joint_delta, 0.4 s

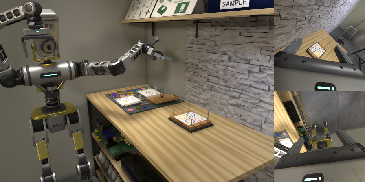R joints 157 13 -115 75 -27 105 -125, 337 -52 451, 0 0 -100, 0 -100 0, 110. L joints 96 22 67 98 -29 -102 -59, 360 676 353, 82 42 -39, 53 -82 23, 110. Torso joints 407. Base. Camera 1492 -121 571, -85 43 -29, 46 89 -4

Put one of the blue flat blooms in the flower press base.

R500500500499500500500500 L509500520496399499504500
